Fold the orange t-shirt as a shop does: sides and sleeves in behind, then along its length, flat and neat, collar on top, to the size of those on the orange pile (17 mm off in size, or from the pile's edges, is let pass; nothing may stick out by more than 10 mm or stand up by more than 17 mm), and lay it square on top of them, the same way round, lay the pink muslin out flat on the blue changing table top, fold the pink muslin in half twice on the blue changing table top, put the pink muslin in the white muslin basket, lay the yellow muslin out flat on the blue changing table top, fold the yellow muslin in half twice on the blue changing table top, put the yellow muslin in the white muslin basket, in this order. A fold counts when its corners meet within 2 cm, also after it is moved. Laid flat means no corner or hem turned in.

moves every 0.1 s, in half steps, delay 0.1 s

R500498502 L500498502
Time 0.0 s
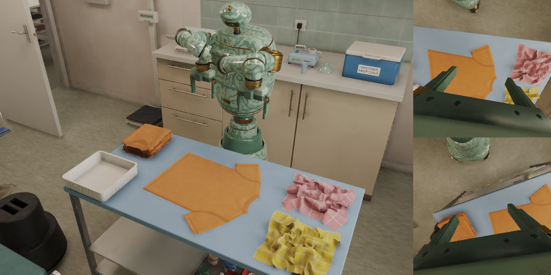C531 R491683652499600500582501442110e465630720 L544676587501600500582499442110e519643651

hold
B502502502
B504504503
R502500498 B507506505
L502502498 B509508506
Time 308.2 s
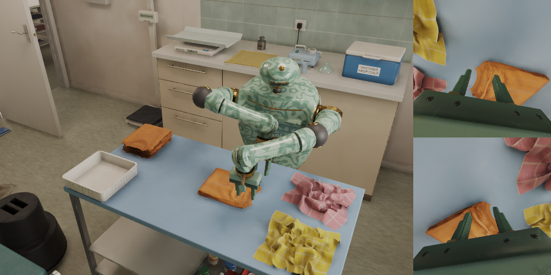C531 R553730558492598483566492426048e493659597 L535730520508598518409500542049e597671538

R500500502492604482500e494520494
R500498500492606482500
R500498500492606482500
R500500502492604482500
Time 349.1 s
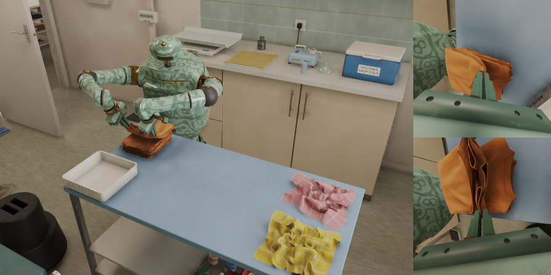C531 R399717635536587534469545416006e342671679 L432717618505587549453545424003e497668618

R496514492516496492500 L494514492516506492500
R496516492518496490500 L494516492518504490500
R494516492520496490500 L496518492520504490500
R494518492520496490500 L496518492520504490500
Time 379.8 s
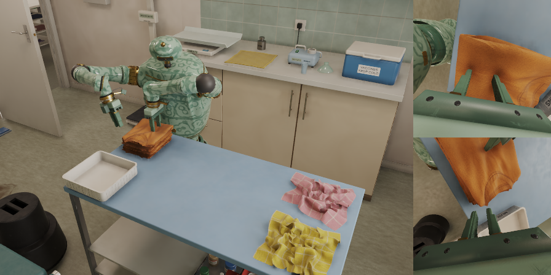C531 R390711627527595486574470439021e331667692 L430728649500600500458500409046e494655623

L502462502
L502450500
L506448496
L522448480
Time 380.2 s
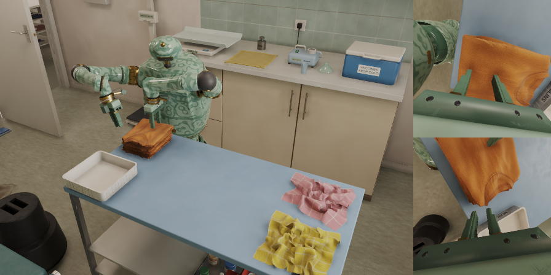C531 R390711627527595486574470439021e331667692 L430722649500600500458500409046e496652625

L540450462500502500497
L552458452500504500500
L556468448500508502500
L552476450500518502500
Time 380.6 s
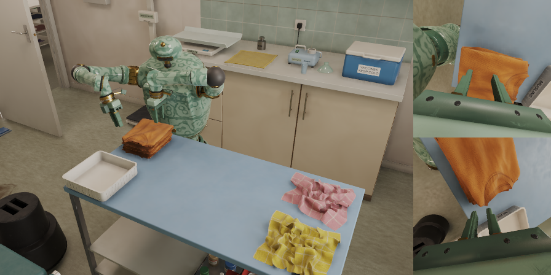C531 R390711627527595486574470439021e331667692 L437712642500600501457501410043e507649627

L548484454500528504500
L546488456500532504500
L544490458500534504500
L542490460498534504500
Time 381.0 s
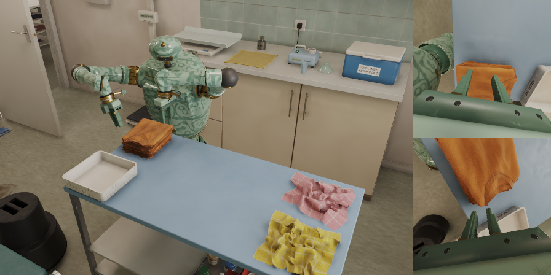C531 R390711627527595486574470439021e331667692 L449707631497600502439499420043e524652629

L536492464498532504497
L534494468500530504500
L530494470500528504500e530504512
L526496474500526502500
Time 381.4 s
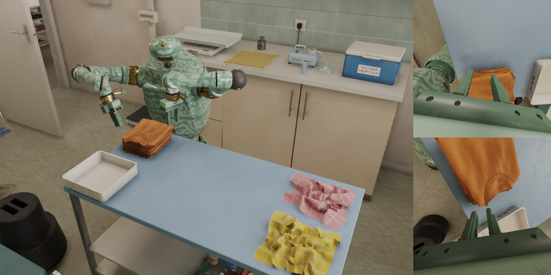C531 R390711627527595486574470439021e331667692 L456706624494600503424497435040e531654631

L522496480498524502500
L518498484500520502500
L516500486500516502500
hold
